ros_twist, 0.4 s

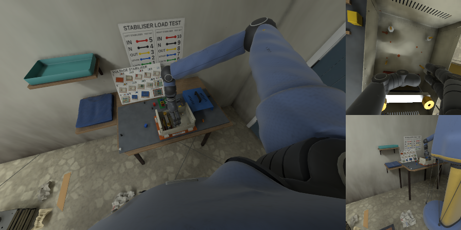R 623 -183 854, -17 -2 -98, -98 -12 17, 22, tips 0 22 142, 15 65 179, -15 67 178. Base. Head -17 53. Camera 129 -28 1582, 58 -18 -80, -30 -96 0

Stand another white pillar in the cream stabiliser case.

twist: {linear: {x: 0.000, y: -0.002, z: -0.009}, angular: {x: 0.00, y: 0.00, z: 0.00}}
gripper: {position: 0.022}
thumb: {thumb_x: 0.000, thumb_y: 0.000, thumb_z: 0.000}
index: {index_x: 0.000, index_y: 0.000, index_z: 0.000}
middle: {middle_x: 0.000, middle_y: 0.000, middle_z: 0.000}
cmd_vel: {linear: {x: 0.000, y: 0.000}, angular: {z: 0.000}}
head: {pan: 0.00, tilt: 0.00}
